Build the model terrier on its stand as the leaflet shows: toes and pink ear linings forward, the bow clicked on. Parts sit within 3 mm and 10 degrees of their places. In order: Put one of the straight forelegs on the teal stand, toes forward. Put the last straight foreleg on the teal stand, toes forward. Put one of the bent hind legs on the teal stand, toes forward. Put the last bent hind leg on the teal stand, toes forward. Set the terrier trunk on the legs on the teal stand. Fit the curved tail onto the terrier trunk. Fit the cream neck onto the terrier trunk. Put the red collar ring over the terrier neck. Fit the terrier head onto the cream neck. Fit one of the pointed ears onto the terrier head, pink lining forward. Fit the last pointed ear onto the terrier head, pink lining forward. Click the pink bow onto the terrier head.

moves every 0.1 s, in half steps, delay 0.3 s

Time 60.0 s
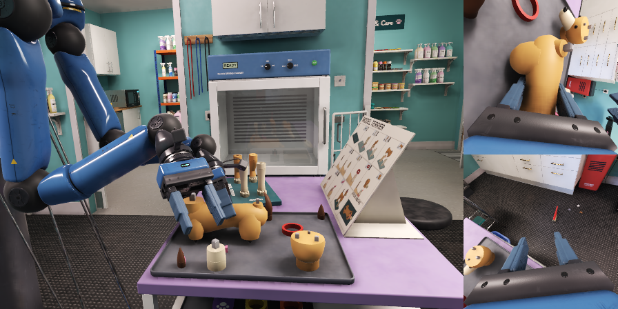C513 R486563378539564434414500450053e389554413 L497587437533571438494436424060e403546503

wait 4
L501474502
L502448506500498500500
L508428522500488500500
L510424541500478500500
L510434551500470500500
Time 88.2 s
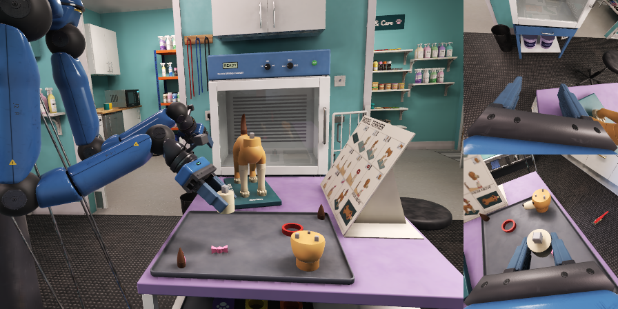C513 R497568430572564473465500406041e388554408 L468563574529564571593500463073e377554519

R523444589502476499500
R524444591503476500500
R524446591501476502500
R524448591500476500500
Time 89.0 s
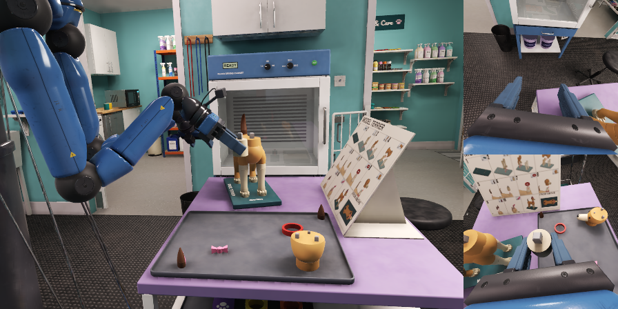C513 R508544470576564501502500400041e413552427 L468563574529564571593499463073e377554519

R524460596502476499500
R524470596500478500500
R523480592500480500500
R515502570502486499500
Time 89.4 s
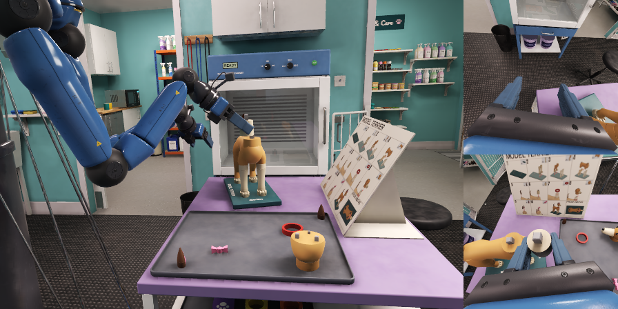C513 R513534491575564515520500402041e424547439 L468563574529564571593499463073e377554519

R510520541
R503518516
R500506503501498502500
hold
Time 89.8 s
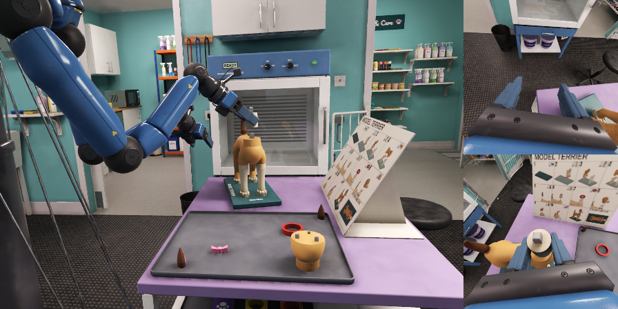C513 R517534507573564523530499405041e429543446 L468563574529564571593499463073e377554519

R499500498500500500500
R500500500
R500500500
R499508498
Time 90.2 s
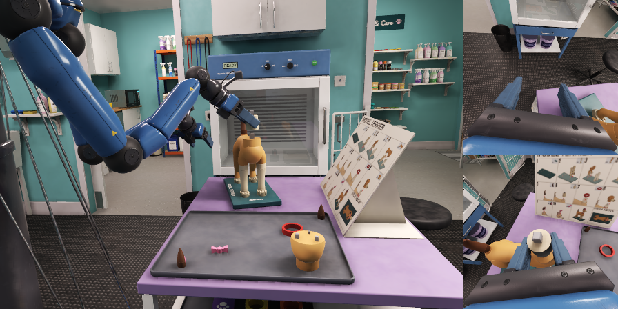C513 R517535507573565524531500405041e429543446 L468563574529564571593499463073e377554519

R496518498
R497522500
R500520500
R500512500
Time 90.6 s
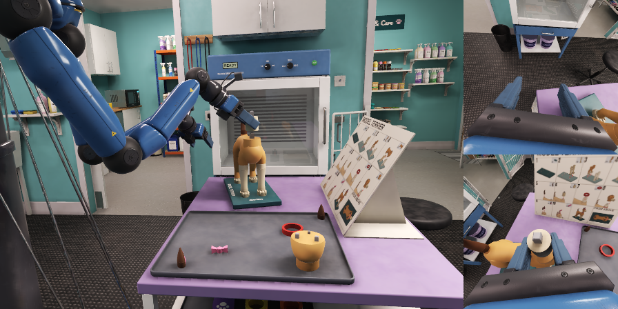C513 R517537507573564523531500405041e428544445 L468563574529564571593499463073e377554519

hold
hold
hold
hold
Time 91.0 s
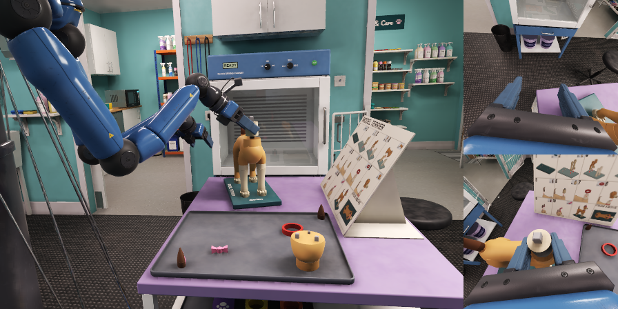C513 R517540507573564523531500405041e427544444 L468563574529564571593499463073e377554519

R500506500
R498514501
R498514501
R500508500500500500513
hold
R500502500500500500500
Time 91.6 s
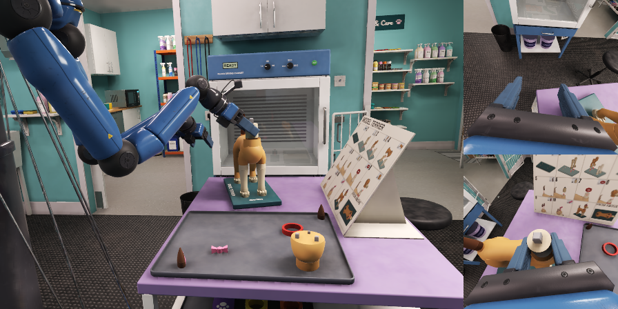C513 R517542507573565523531500405041e427545444 L468563574529564571593499463073e377554519

hold
hold
hold
hold
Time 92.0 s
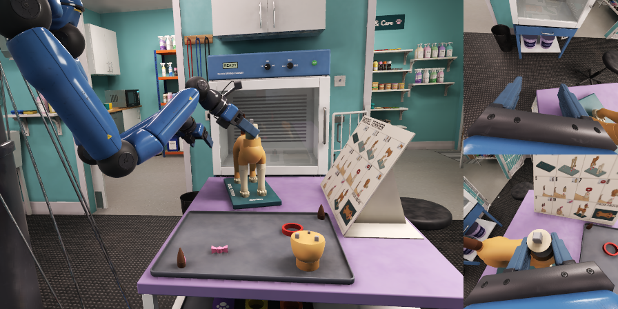C513 R517543507573564523531500405049e426545443 L468563574529564571593499463073e377554519

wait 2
R486480496
R474462490
R468454489
R468452489
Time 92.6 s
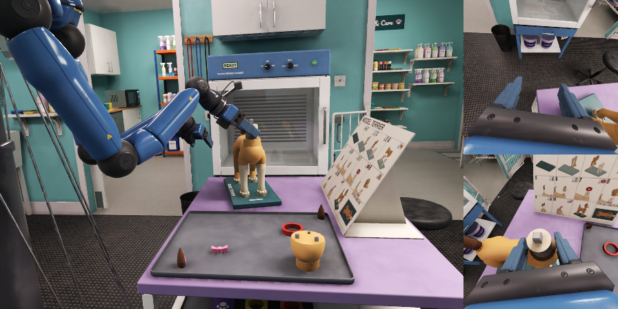C513 R516541507573564523531500405054e426545443 L468563574529564571593499463073e377554519

R470450485
R474456477
R493482449500504500500
R513510420500510500500
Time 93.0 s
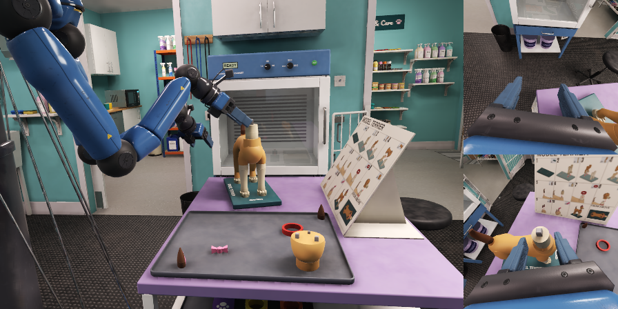C513 R509531504573564524531500405054e426545445 L468563574529564571593499463073e377554519

R526530407500514500500
R531540408500516500500
R532548412500518500500
R532554418500520500500
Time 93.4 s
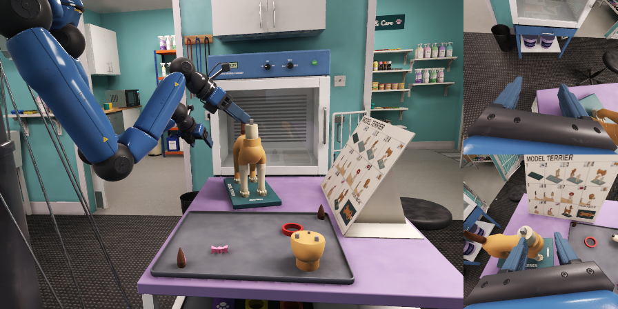C513 R509530492574564520526500403054e425546440 L468563574529564571593499463073e377554519

R531560421500520500500
R531564424499518498519
R532568428499518498500
R533570432500518500500
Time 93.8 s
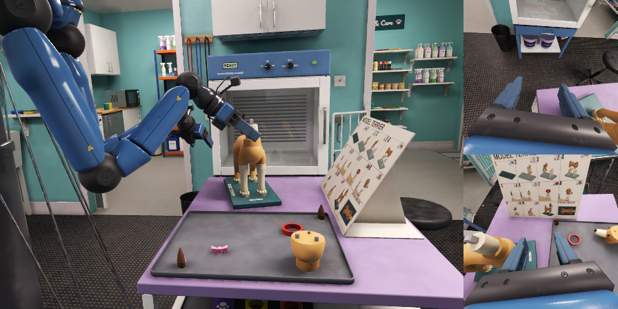C513 R518543471576564509511500401054e419551428 L468563574529564571593499463073e377554519

R532574438500518500500
R532578444500518500500
R531582449500518500500
R530586455500518500500
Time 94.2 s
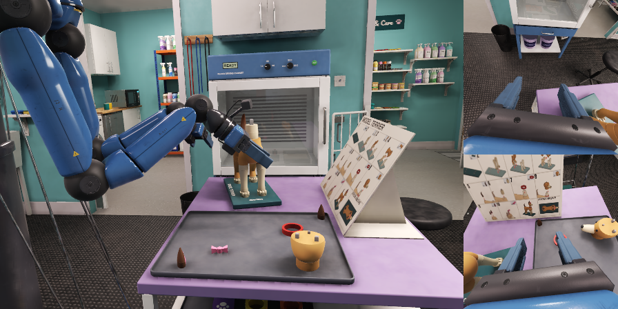C513 R524557457577564500499500400068e415552423 L468563574529564571593499463073e377554519

R528588465500518500500
R526586474500516500500
R520570484500510500500
R514548492
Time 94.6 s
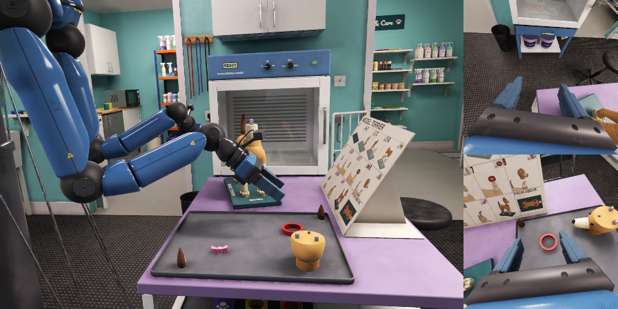C513 R531575446576564489485500401073e414553421 L468563574529564571593499463073e377554519

R506524498
hold
hold
hold
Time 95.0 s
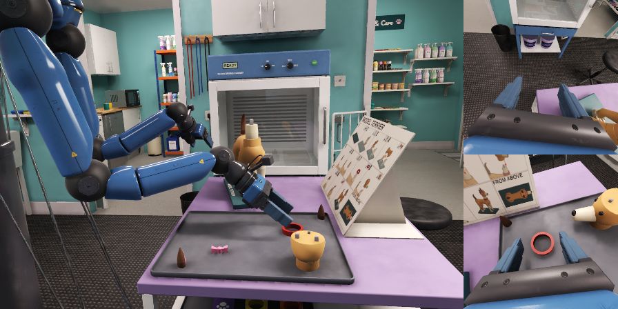C513 R535589443575564484479500402073e417552421 L468563574529564571593499463073e377554519

R500500500
R504510499
R512524498
R515530496
R515526496
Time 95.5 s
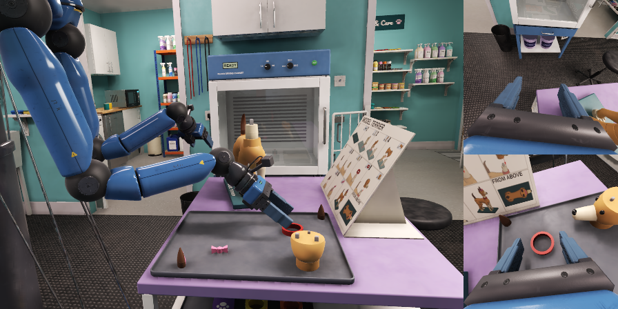C513 R535590443575564484479501402073e417552422 L468563574529564571593499463073e377554519

R509516498
R503506500
hold
hold
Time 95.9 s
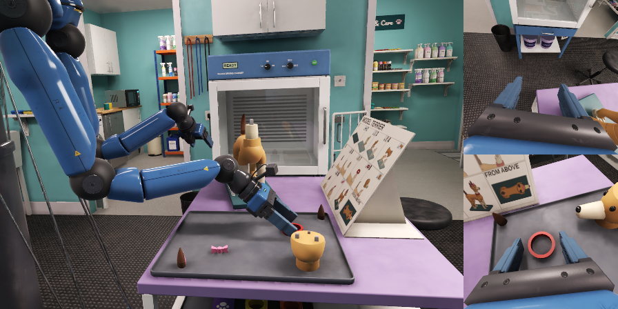C513 R538595443575564484479500402073e420552422 L468563574529564571593499463073e377554519

R500500500498502501460
R500500500498502501460
R500498500500500500460
hold
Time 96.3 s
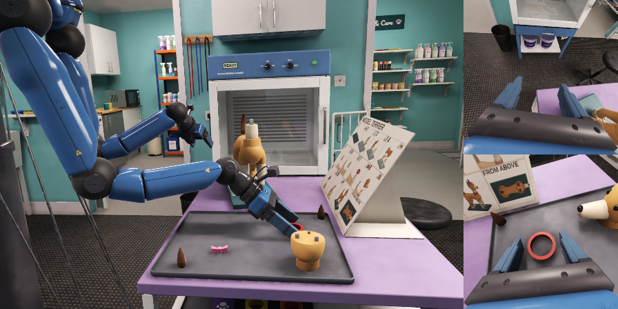C513 R538596442575564484479500402073e420551422 L468563574529564571593499463073e377554519

R499500498500500500460
R498500501500500500460
R498500501500500500490
R500500500500500500490
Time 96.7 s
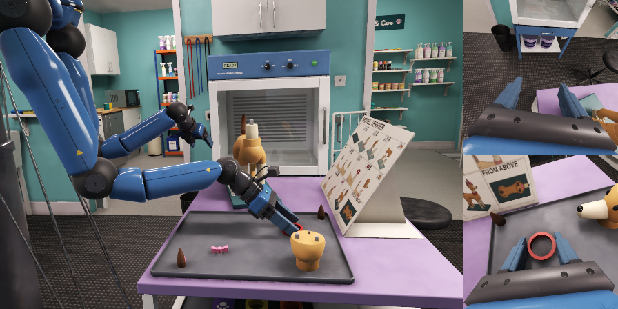C513 R538596443575565484479500402054e420551423 L468563574529564571593499463073e377554519

R500500500500500500490
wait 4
R500476500
R500452500
R500432500
R498420504500498500500
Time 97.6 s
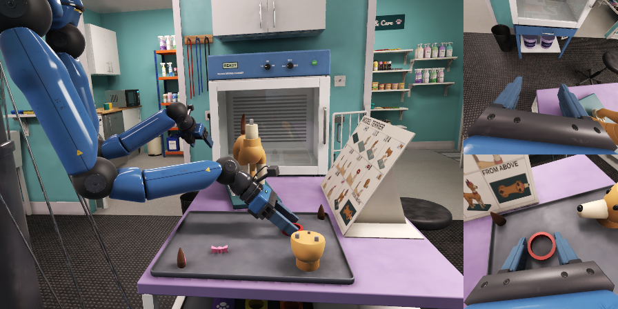C513 R538596443574565484479500402053e420551422 L468563574529564571593499463073e377554519

R494412521500494500500
R489408537500490500500
R485410548500486500500
R484416557500484500500
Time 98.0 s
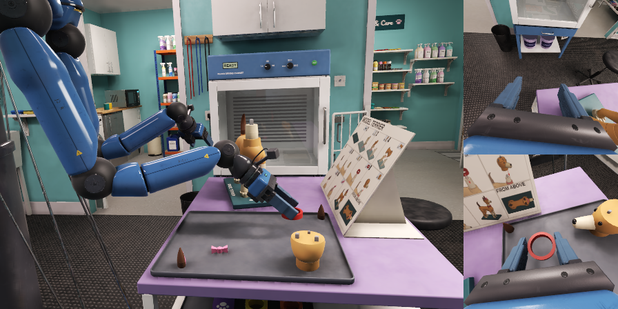C513 R538582443575565484479500402053e420551422 L468563574529564571593499463073e377554519

R484420559500484500500
R479422563500484500500
R479424566500484500500
R478426569500484500500
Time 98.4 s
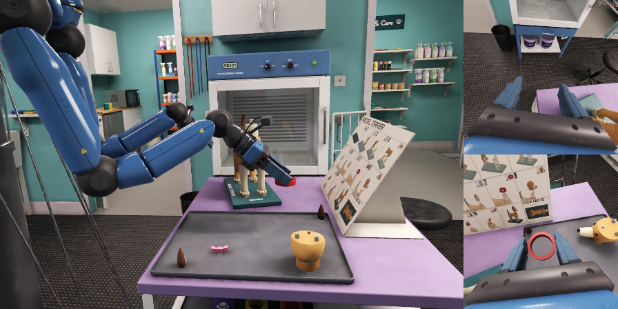C513 R535563453576565492489500401053e422551425 L468563574529564571593499463073e377554519

R478428572500482500500
R476430573500482500500
R475432574500484500500
R475436577500484500500
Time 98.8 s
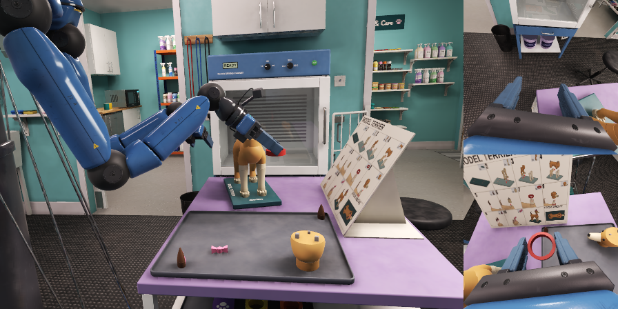C513 R530544470576564502503500400053e428547433 L468563574529564571593499463073e377554519

R474440580500484500500
R473444581501484502500
R471456585501484502500
R471472582500486500500
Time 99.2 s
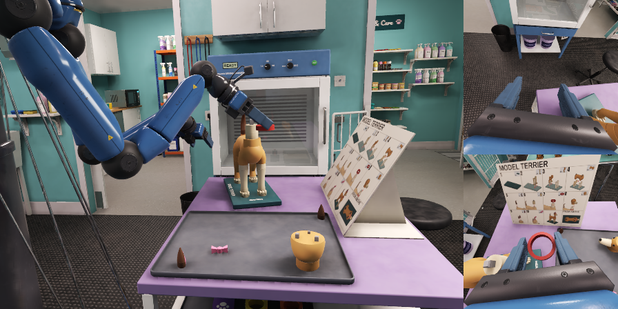C513 R524529486576564512516500401053e433543443 L468563574529564571593499463073e377554519

R479498560500490500500
R489520534
R496520514
hold
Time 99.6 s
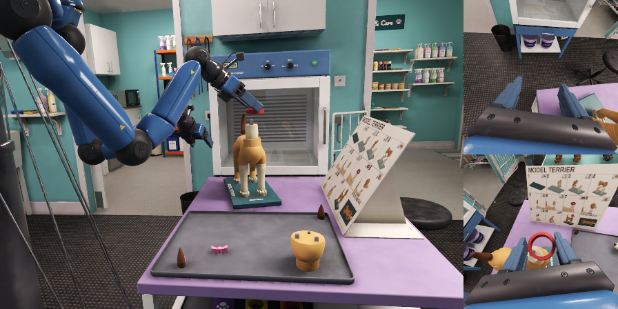C513 R518521504574565520526500404053e434538451 L468563574529564571593499463073e377554519

R499500498
hold
hold
hold
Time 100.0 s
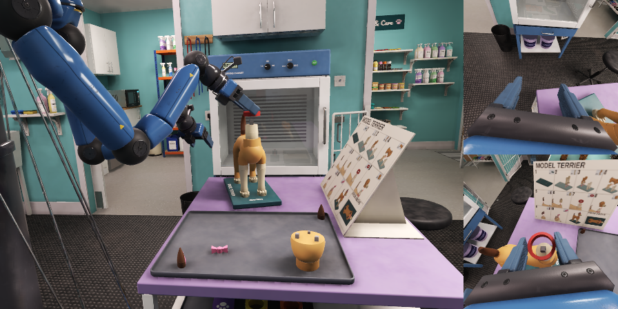C513 R517524507573565521527500404053e433539451 L468563574529564571593499463073e377554519

R499510498
R497522500
R498530501
R500532500
R499530498
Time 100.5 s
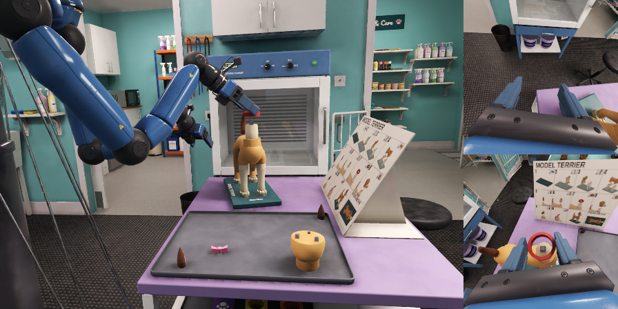C513 R517526507573565521527500404053e432540450 L468563574529564571593499463073e377554519

R499526498
R500524500
R500524500
R500524500
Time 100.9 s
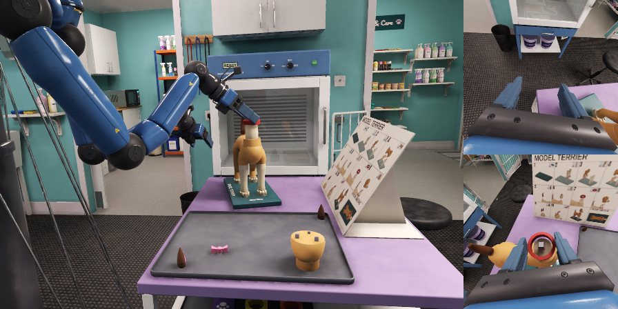C513 R517533507573565521527500404053e430542447 L468563574529564571593499463073e377554519

R499524498
R499520498
R500518500
R498518501
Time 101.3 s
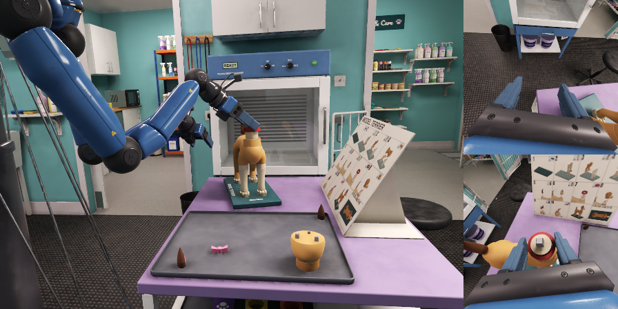C513 R517538507573565521527500404053e428543446 L468563574529564571593499463073e377554519

R498518501
hold
R499504498500498500500
hold
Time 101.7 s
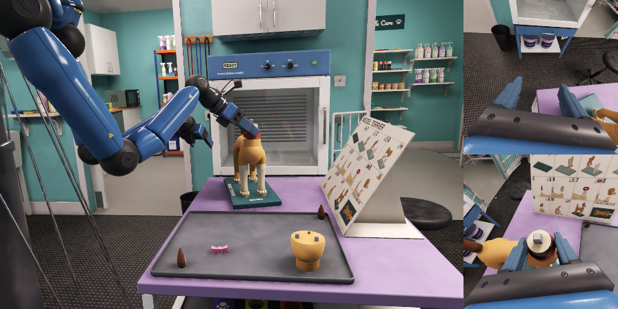C513 R517542507573565521527500404053e427544444 L468563574529564571593499463073e377554519

R500504500500500500500
hold
hold
R502504499500500500514
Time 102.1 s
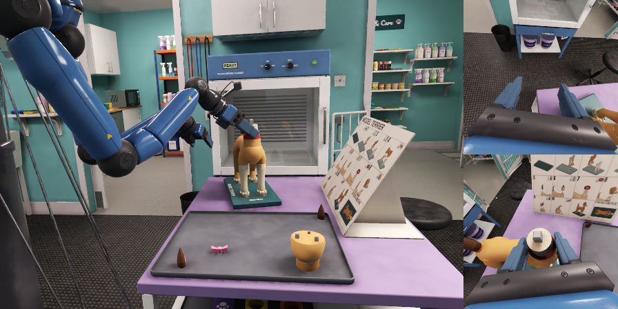C513 R517543507573564522528500404053e426545444 L467563574529564571593499463073e377554519

hold
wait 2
R500498500
hold
hold
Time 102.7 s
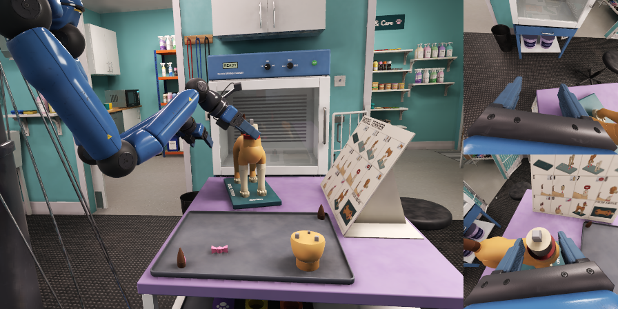C513 R517544507573564521528500404067e426545443 L468563574529564571593499463073e377554519

hold
hold
R487478497
R477454490500502500500
R474432474498510501500
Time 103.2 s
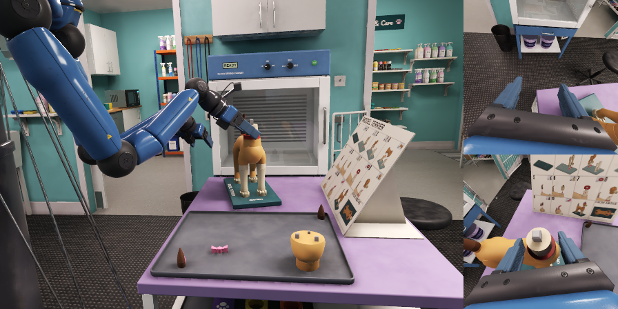C513 R517543507573564521528500404067e426545444 L468563574529564571593499463073e377554519

R480422459498520501500
R490438443500528500500
R503464431501534502500
R513486423500538503500 L500500500
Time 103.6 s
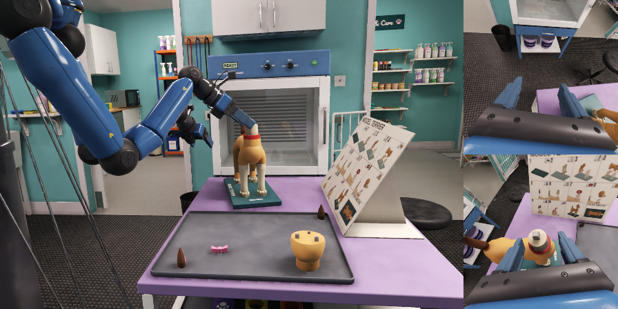C513 R512530502575565516521500402067e427543447 L468563574529564571593499463073e377554519

R517500422498538501500
R517512425498536501500
R516518428498536501500
R519522431500536500500
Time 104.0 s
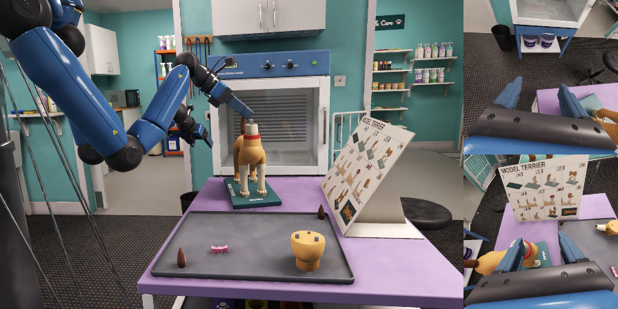C513 R514526486576565496494500400067e429542447 L468563574529564571593499463073e377554519

R520526432501536502500
R520530432500536503500
R519530434498536501500
R519532434500536500500
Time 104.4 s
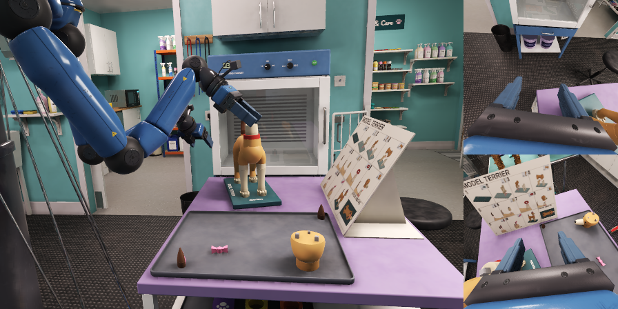C513 R517530472572566478471500404067e430543444 L467563574529564571593499463073e377554519

R518534437501536502522
R518534439501536502500
R518536439500536500500
R518536439500536500500
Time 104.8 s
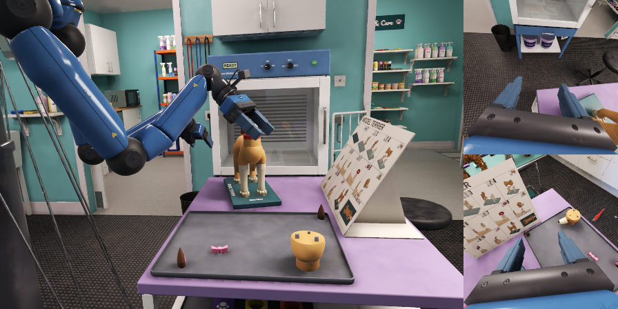C513 R522538456561567457443500418067e434543441 L468563574529564571593499463073e377554519

R518536442501536502500
R518538442501536502500
R518538442500534500500
R516538443500534500500
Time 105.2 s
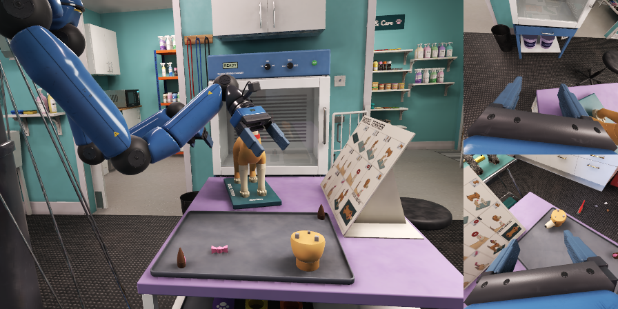C513 R526546443546568443422500437089e438542438 L468563574529564571593499463073e377554519

R516540446503536500500
R516542446503536500500
R517540448503534500500
R517542448500534500500
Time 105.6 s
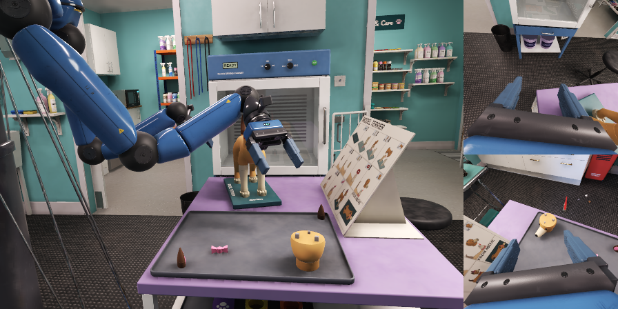C513 R530554431531568434410500457089e442540437 L468563574529564571593499463073e377554519

R517542448500536500500
R517546445503534500500
R517550445503530500500
R515546452502522499500
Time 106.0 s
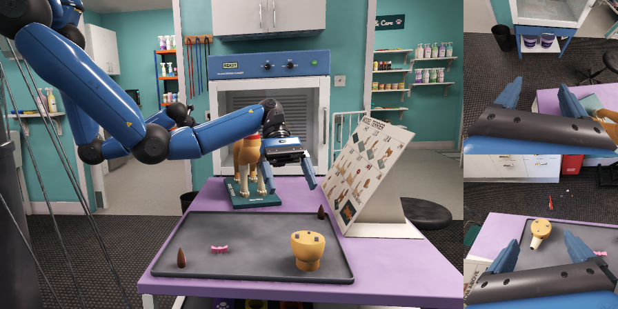C513 R533564420512568428401500484089e451535434 L468563574529564571593499463073e377554519

R512534464502512499500
R506518482
R502504496500500500500
hold
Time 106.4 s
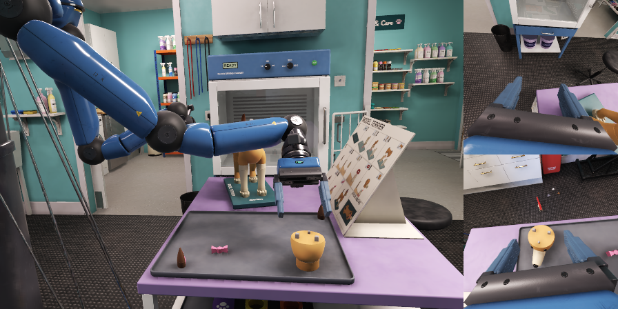C513 R537574408497569428400500505089e462527430 L468563574529564571593500463073e377554519

hold
R498500501
hold
R499510496
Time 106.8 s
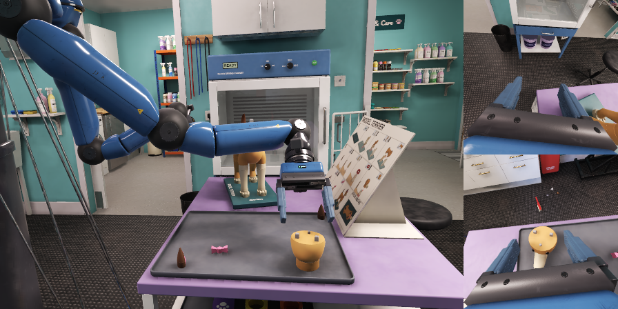C513 R538575407497569428400500505089e462526430 L467563574529564571593499463073e377554519

R497526487
R496538480
R497542477
R498540478
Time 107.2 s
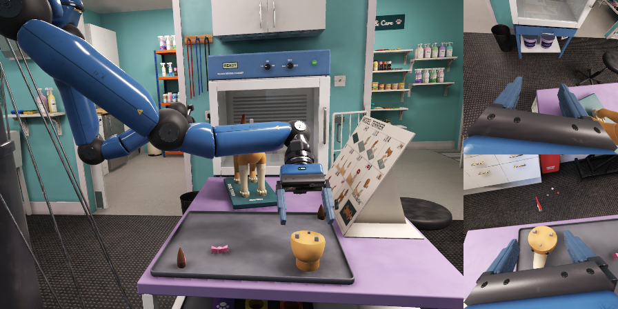C513 R537577406497569428400500505089e462526430 L468563574529564571593499463073e377554519

R499538480
R500532484
R498524488
R498514491
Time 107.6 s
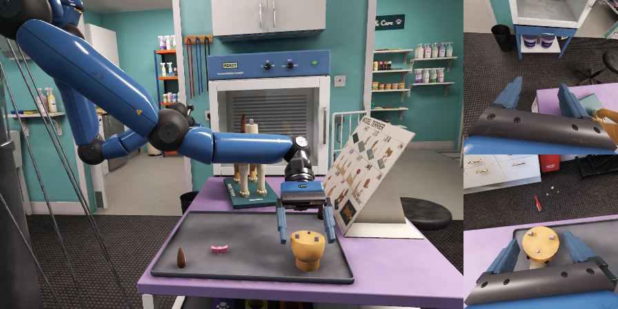C513 R537587401496569428400500505089e463526427 L468563574529564571593499463073e377554519

R499506496
hold
hold
R500498500500500500460
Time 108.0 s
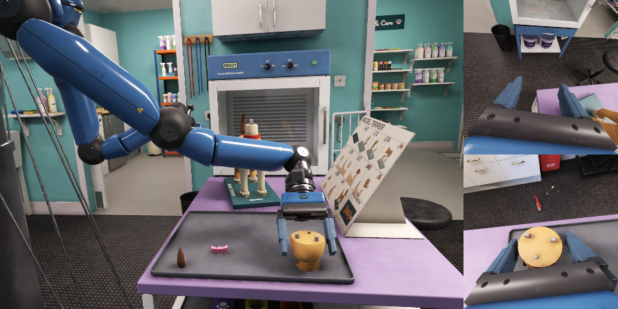C513 R537591399497569428400500505089e464525427 L468563574529564571593499463073e377554519

R500500500500500500460
R500500500500500500460
hold
R500498500500500500460
R500498500500500500490
R500498500500500500490
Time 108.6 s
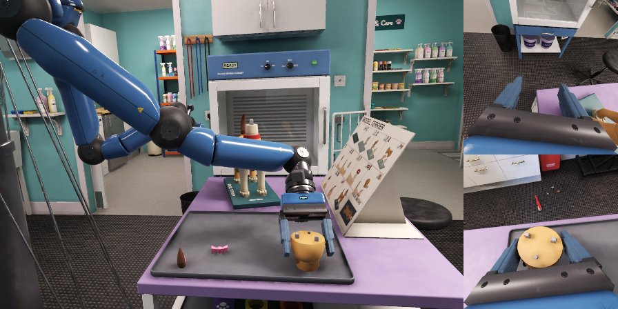C513 R537591399497569428400500505073e464525427 L468563574529564571593499463073e377554519

R498498501500500500490
hold
hold
hold
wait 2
